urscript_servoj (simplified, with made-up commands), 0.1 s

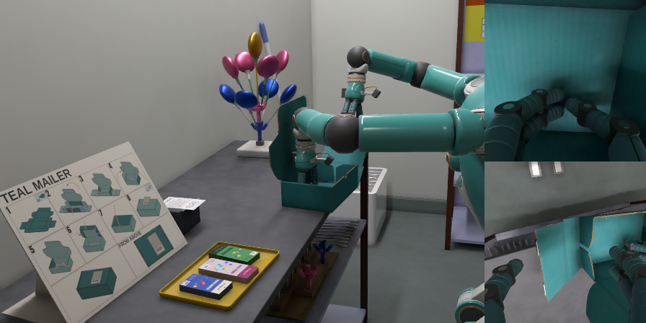R joints 99 78 -47 109 108 -92 -23, 481 -196 166, 2 28 -96, 15 95 28, 106, tips 0 -61 148, 12 61 149, -12 62 149. L joints 112 43 -78 80 92 -85 -36, 571 57 17, 0 -1 -100, 13 99 -1, 1, tips 0 9 143, 12 -9 144, -12 -9 144. Torso joints 372. Base. Camera 140 1588 593, 37 -89 -28, -93 -37 -6
right: servoj([1.7268, 1.3656, -0.8124, 1.9060, 1.8884, -1.6118, -0.3994])
right: rq_move(41)
right: set_thumb([0.000, -0.061, 0.148])
right: set_index([0.012, 0.061, 0.149])
right: set_middle([-0.012, 0.062, 0.149])
left: servoj([1.9547, 0.7445, -1.3659, 1.3975, 1.5983, -1.4821, -0.6233])
left: rq_move(253)
left: set_thumb([0.000, 0.009, 0.143])
left: set_index([0.012, -0.009, 0.144])
left: set_middle([-0.012, -0.009, 0.144])
set_torso([0.372])
set_base([0.000, 0.000, 0.0000])

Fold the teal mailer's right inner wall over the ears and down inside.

right: servoj([1.6667, 1.4177, -0.7870, 1.8898, 1.9191, -1.5741, -0.4677])
right: rq_move(29)
right: set_thumb([0.000, -0.064, 0.146])
right: set_index([0.012, 0.063, 0.147])
right: set_middle([-0.012, 0.064, 0.147])
left: servoj([1.9440, 0.7400, -1.3731, 1.3906, 1.5943, -1.4763, -0.6276])
left: rq_move(235)
left: set_thumb([0.000, 0.014, 0.145])
left: set_index([0.012, -0.012, 0.146])
left: set_middle([-0.012, -0.013, 0.146])
set_base([0.000, 0.000, 0.0001])
